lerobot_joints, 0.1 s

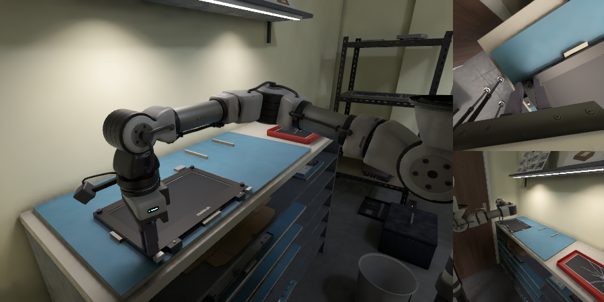R joints 19 99 -88 100 -80 91 14, 676 267 42, 0 0 -100, 92 -39 0, 21. Torso joints 576. Base. Camera 345 513 376, 49 -79 -36, -85 -52 -2
{"j1.pos": 19.0, "j2.pos": 99.3, "j3.pos": -87.8, "j4.pos": 100.1, "j5.pos": -80.4, "j6.pos": 90.7, "j7.pos": 14.0, "grip.pos": 19, "t1.pos": 576.4, "forward.pos": 0.0, "left.pos": 0.0, "turn_left.pos": 0.0}

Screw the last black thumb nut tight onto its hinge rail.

{"j1.pos": 19.0, "j2.pos": 97.8, "j3.pos": -86.6, "j4.pos": 100.1, "j5.pos": -81.7, "j6.pos": 92.0, "j7.pos": -17.4, "grip.pos": 19, "t1.pos": 576.4, "forward.pos": 0.0, "left.pos": -0.1, "turn_left.pos": 0.0}
